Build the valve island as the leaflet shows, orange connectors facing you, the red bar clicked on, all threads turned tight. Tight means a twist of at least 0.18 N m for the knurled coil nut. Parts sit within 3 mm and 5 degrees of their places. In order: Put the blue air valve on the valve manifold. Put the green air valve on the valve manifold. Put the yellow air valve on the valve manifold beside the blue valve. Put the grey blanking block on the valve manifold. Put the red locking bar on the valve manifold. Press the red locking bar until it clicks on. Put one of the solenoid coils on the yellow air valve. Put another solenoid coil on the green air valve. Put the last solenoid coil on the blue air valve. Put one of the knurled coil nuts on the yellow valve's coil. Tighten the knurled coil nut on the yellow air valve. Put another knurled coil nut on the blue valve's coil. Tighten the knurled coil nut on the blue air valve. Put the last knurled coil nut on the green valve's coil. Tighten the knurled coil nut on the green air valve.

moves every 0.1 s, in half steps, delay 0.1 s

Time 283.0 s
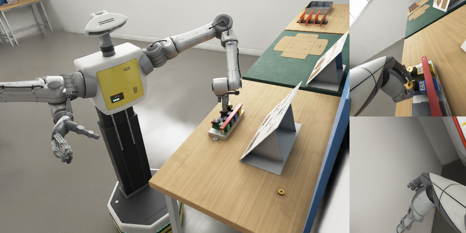C535 R410631409583531454458483411103t509490633i525612635m507613635r489613631e298596456 L549714561500600500486500401023t515469634i526430635m506430635r489454561e552609599

L499498504498384499500t500501500
L499500504497384501500i500499500m500499500r500501502e495508528
L501500503497386501500t500501500i501499500r500502505
L500500500497386501500i501499500m500499500r500501506
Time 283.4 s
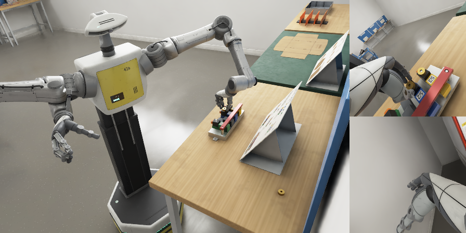C535 R410631410584531454458483411103t509490633i525612635m507613635r489613631e297596456 L549714562501600500564500423026t515470634i525429636m506428635r489454562e552612603

L499500502497386501500t500499500i501503500m500502500r500502508
L499500504498384499500t500499500i500501500m501500500
L498498506498392499500t501489498i499506499m500505499r500501502
L499496504497426501500t502477493i498512496m500511496r500499497
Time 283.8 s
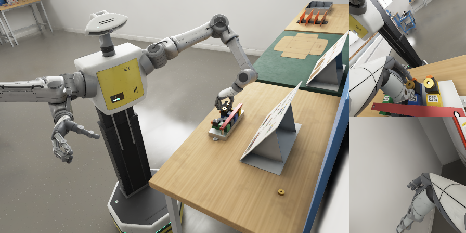C535 R410631410584531454458483411103t509490633i525612635m507613635r489613631e297596456 L549714562501600501600499493024t515470634i526430636m507429635r489457570e548612614

L499496502497472501500t504466486i498518494m499516493r500500497
L498498499498536499500t503469487i498515494r500500497
L496498499498586499500t503471488m499514494r500500497e525506445
L496498499500610500500t502474490i497514495m500513495
